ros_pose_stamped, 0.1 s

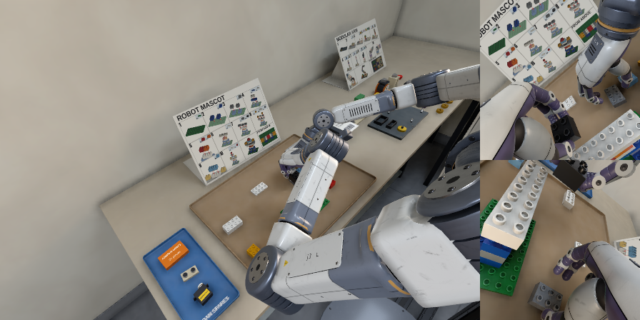R 521 -96 58, 0 1 -100, 22 97 1, 48, tips 15 15 124, 24 78 126, 6 78 125, -10 40 66, -21 39 60. L 457 1 168, 0 -1 -100, -100 9 -1, 26, tips 15 -27 124, 24 -67 125, 6 -68 125, -10 -42 56, -22 -42 51. Base. Camera 114 481 784, 58 -45 -68, -66 -74 -8
right_pose: {position: {x: 0.5213, y: -0.0958, z: 0.0583}, orientation: {x: -0.112, y: -0.994, z: -0.004, w: 0.000}}
right_gripper: {position: 0.0483}
right_thumb: {thumb_x: 0.0153, thumb_y: 0.0149, thumb_z: 0.1240}
right_index: {index_x: 0.0236, index_y: 0.0782, index_z: 0.1255}
right_middle: {middle_x: 0.0058, middle_y: 0.0781, middle_z: 0.1247}
right_ring: {ring_x: -0.0100, ring_y: 0.0402, ring_z: 0.0662}
right_little: {little_x: -0.0215, little_y: 0.0388, little_z: 0.0598}
left_pose: {position: {x: 0.4574, y: 0.0007, z: 0.1683}, orientation: {x: 0.673, y: -0.739, z: 0.004, w: 0.000}}
left_gripper: {position: 0.0257}
left_thumb: {thumb_x: 0.0150, thumb_y: -0.0269, thumb_z: 0.1241}
left_index: {index_x: 0.0240, index_y: -0.0674, index_z: 0.1252}
left_middle: {middle_x: 0.0058, middle_y: -0.0678, middle_z: 0.1246}
left_ring: {ring_x: -0.0104, ring_y: -0.0423, ring_z: 0.0558}
left_little: {little_x: -0.0221, little_y: -0.0420, little_z: 0.0508}
base: {forward: 0.0000, left: 0.0000, turn_left: 0.000}

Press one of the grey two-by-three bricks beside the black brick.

right_pose: {position: {x: 0.5204, y: -0.0955, z: 0.0502}, orientation: {x: -0.096, y: -0.995, z: 0.000, w: -0.001}}
right_thumb: {thumb_x: 0.0154, thumb_y: 0.0150, thumb_z: 0.1240}
right_index: {index_x: 0.0236, index_y: 0.0780, index_z: 0.1255}
right_middle: {middle_x: 0.0059, middle_y: 0.0780, middle_z: 0.1248}
right_ring: {ring_x: -0.0101, ring_y: 0.0403, ring_z: 0.0658}
right_little: {little_x: -0.0216, little_y: 0.0388, little_z: 0.0595}
left_pose: {position: {x: 0.4298, y: -0.0248, z: 0.1613}, orientation: {x: 0.708, y: -0.706, z: 0.004, w: 0.000}}
left_gripper: {position: 0.0110}
left_thumb: {thumb_x: 0.0180, thumb_y: -0.0553, thumb_z: 0.1131}
left_index: {index_x: 0.0219, index_y: -0.0517, index_z: 0.1203}
left_middle: {middle_x: 0.0061, middle_y: -0.0542, middle_z: 0.1196}
left_ring: {ring_x: -0.0107, ring_y: -0.0425, ring_z: 0.0556}
left_little: {little_x: -0.0217, little_y: -0.0420, little_z: 0.0507}
base: {forward: 0.0001, left: -0.0002, turn_left: 0.000}
